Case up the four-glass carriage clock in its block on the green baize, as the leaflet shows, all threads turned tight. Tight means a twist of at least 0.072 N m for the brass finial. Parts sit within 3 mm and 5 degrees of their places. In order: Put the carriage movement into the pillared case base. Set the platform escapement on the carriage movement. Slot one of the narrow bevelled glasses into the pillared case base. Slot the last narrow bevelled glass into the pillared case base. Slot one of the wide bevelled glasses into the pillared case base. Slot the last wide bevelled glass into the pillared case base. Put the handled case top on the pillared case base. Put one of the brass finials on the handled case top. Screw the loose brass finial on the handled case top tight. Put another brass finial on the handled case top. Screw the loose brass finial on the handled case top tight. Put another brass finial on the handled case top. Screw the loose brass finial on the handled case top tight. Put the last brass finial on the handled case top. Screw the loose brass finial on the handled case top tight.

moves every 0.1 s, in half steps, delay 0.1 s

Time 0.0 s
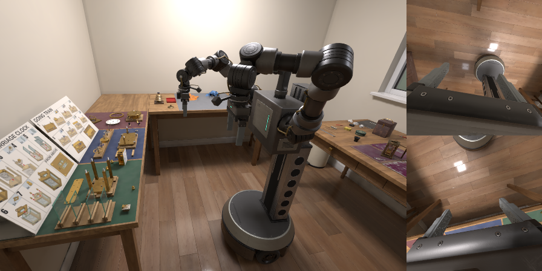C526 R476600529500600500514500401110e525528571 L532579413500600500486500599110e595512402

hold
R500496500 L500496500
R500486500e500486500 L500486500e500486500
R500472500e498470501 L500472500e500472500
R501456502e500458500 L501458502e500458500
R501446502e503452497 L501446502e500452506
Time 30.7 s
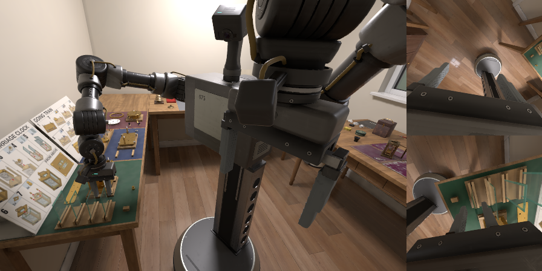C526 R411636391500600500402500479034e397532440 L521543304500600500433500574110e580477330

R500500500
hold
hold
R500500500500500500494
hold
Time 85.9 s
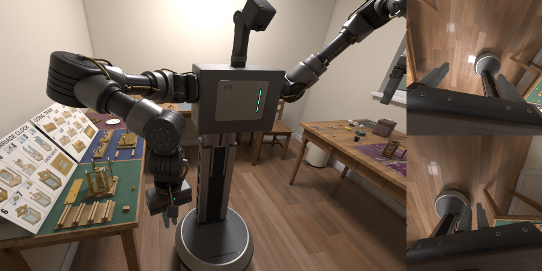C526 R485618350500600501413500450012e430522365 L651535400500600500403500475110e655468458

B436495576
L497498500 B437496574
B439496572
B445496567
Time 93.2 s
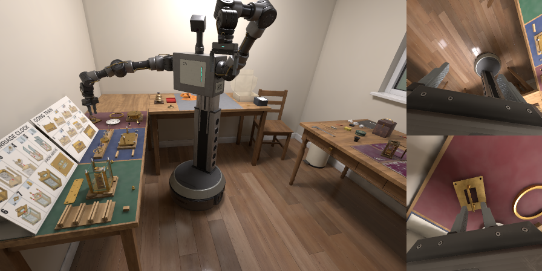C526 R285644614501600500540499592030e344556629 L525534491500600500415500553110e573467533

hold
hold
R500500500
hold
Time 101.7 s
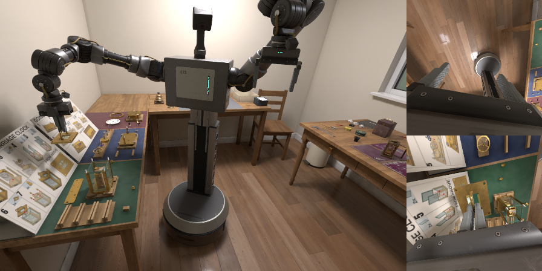C526 R344600449500600500597499524005e351517508 L559534417500600500404500528110e597467474

R507492505 L509498508 B511497492
R510490502 L511498509
hold
R503494503
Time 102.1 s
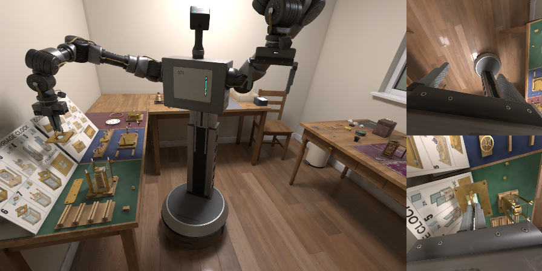C526 R342599449500600500598500521005e348517508 L556534413500600500405500530110e593467465

R497500500500498500500
hold
hold
hold
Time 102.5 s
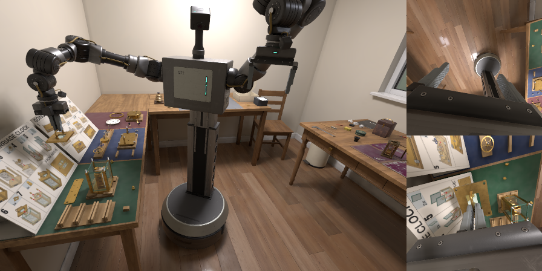C526 R341599449500600500598500522005e348517508 L555534412500600500405500531110e593467464

hold
hold
hold
R500474500 B500500500
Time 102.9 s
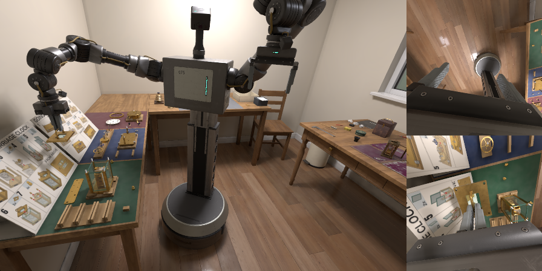C526 R341599449500600500598500522005e348517508 L555534413500600500405500531110e593467465

R502450499e514462501
R513438494e519454497
R529448488e521462490
R557478475e517482477
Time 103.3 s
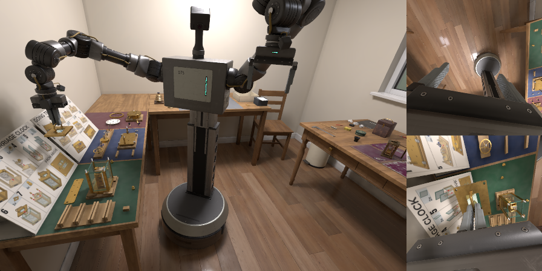C526 R342590449500600500598500522005e350511509 L555534413500600500405500531110e592468465

R580510461e520498462
R595530454e524508451
R601536452e529512444
R605534451e532516439
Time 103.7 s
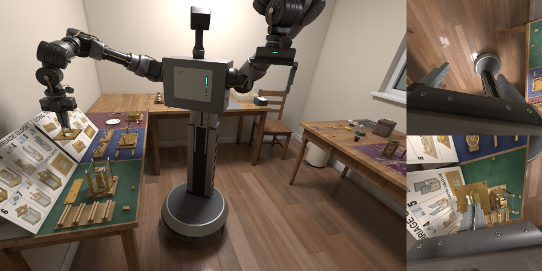C526 R358593441500600500598500522005e354510502 L555534413500600500405500531110e593468465

R605532453e536516438
R600532454e541516437
R593530458e543514440
R578526463e540514448
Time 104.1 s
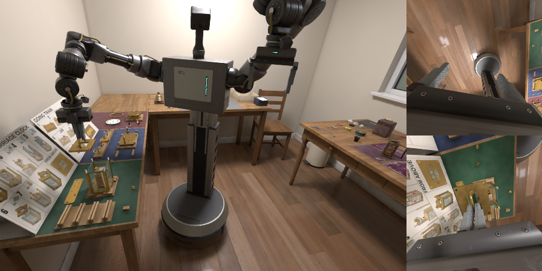C526 R378600431500600500598500522005e361513489 L555534413500600500405500531110e593467465

R562520471e533514459
R544512481e525510471
R529506488e517504483
Re509498492
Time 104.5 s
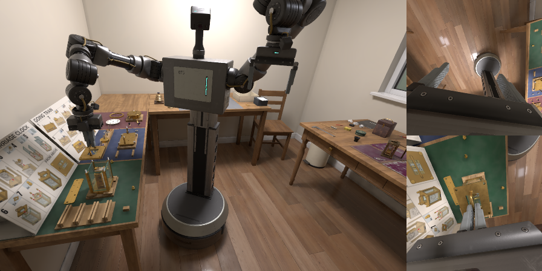C526 R390604425500600500598500522005e368516480 L555534412500600500405500531110e593467465

R504500499
R500498500
hold
hold
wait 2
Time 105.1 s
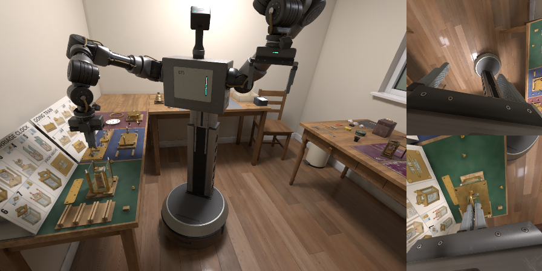C526 R391604425500600500598500522005e369516479 L555534413500600500405500531110e593467465

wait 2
R500516500502500499500
R500534500
R500542500500500497500
R500532500
R500526500
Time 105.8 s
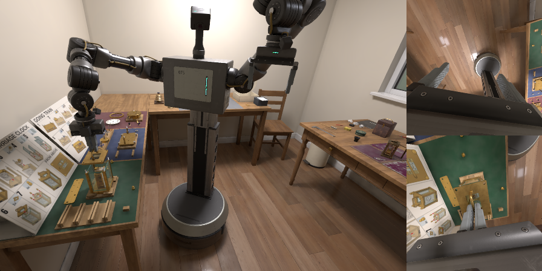C526 R391609425501600501598499522005e369519478 L555534413500600500405500531110e593467465

R501518502
R501510502
hold
hold
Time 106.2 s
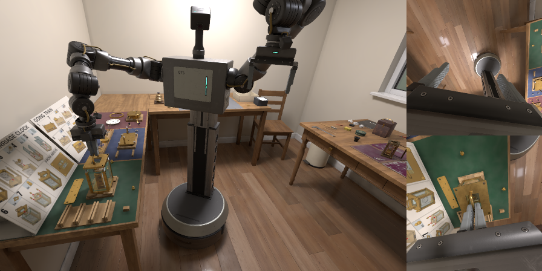C526 R391614425501600500598498522005e368522478 L555534413500600500405500531110e593467465

R500498500
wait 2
R501504502
R501508502
R500512500
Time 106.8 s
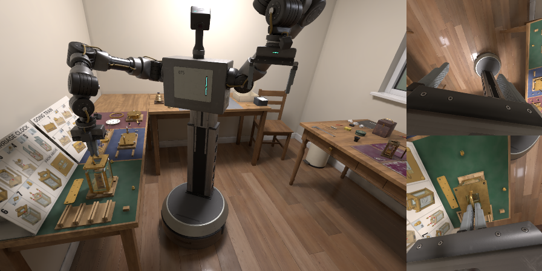C526 R391615425501600500598498522005e368522478 L555534413500600500405500531110e593467465

R500512500
R500514500501500502500
R501512502
R501510502
